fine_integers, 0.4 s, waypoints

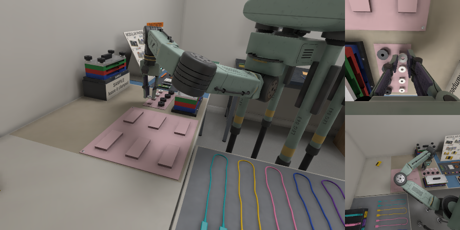R 540 -297 50, 0 0 -100, 73 -68 0, 22. Base. Camera 867 466 381, -45 -76 -46, -88 47 9
54014,-29695,4961,-28811,-12509,4,2153,0,0,0

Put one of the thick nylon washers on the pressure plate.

51143,-26573,11534,-28810,-12505,9,1792,2,-12,-3
